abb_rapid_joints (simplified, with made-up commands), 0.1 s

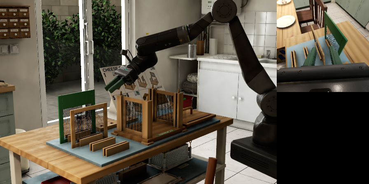R joints -52 37 69 54 37 108, 427 585 229, 3 83 -56, 100 -2 3, 35. Torso joints 460. Base. Camera -988 1237 535, 85 -48 -20, -49 -87 0
MoveAbsJ [-52.1,36.8,69.4,54.1,36.6,107.8], v10, fine, tool0;
g_MoveTo 35.5;
Set_torso [460.2];
Set_base [0.0,0.0,0.0];

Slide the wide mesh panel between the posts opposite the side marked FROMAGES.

MoveAbsJ [-53.4,42.4,60.6,50.7,45.4,108.1], v400, fine, tool0;
Set_base [-0.1,0.0,0.0];
